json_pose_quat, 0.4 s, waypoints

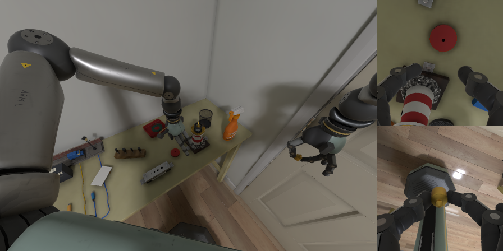R 433 -340 234, 0 0 -100, -37 -93 0, 13, tips 0 -17 144, 23 78 146, 0 13 145, -23 77 145. L 509 146 120, 0 0 -100, 54 84 0, 43, tips 0 31 145, 23 -103 129, 0 -30 147, -23 -101 131. Base. Head 10 46. Camera 134 12 640, 68 12 -72, 17 -98 0
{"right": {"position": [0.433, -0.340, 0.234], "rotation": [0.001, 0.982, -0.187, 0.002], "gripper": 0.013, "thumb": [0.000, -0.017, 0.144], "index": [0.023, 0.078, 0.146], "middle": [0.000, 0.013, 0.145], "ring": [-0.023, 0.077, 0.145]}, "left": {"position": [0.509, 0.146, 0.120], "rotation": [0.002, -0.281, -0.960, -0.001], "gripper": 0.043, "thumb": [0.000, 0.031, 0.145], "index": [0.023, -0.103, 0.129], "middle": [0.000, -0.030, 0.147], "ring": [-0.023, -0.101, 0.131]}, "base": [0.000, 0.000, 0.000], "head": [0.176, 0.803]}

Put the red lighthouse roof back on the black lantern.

{"right": {"gripper": 0.000, "thumb": [0.000, -0.002, 0.138], "index": [0.023, 0.078, 0.145], "middle": [0.000, -0.010, 0.134]}, "left": {"position": [0.499, 0.155, 0.062], "rotation": [0.002, -0.281, -0.960, 0.000], "gripper": 0.064, "thumb": [0.000, 0.042, 0.145], "index": [0.023, -0.102, 0.129], "middle": [0.000, -0.040, 0.147], "ring": [-0.023, -0.103, 0.129]}, "head": [0.174, 0.802]}
